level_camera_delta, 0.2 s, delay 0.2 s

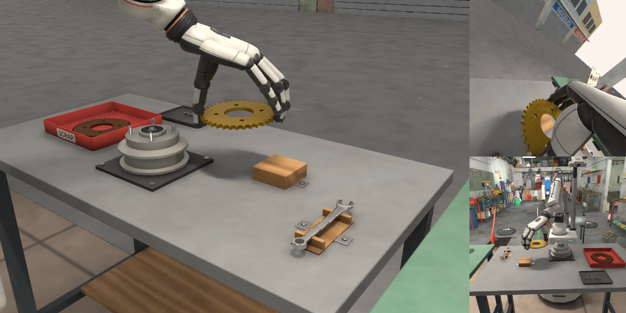R 8 282 878, 13 99 1, 99 -13 2, 136, tips 20 -17 174, 30 142 178, 6 143 178, -17 138 173, -40 136 151. Base. Camera 409, -1 39 92, 100 1 0

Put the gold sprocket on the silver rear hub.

R420498521498500503487t498515502i498477503m501486500r501496500 B500500500
